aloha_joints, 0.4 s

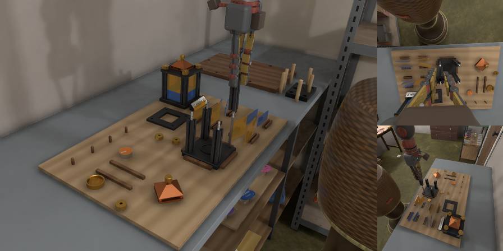R joints -28 -2 35 111 0 37 -160, 405 200 238, -1 -1 -100, -15 99 -1, 19. Torso joints 322. Camera -21 871 546, 56 -66 -50, -74 -67 5
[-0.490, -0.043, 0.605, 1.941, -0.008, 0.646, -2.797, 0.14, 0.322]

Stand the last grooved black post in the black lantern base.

[-0.490, 0.054, 0.683, 1.914, -0.009, 0.506, -2.797, 0.08, 0.321]
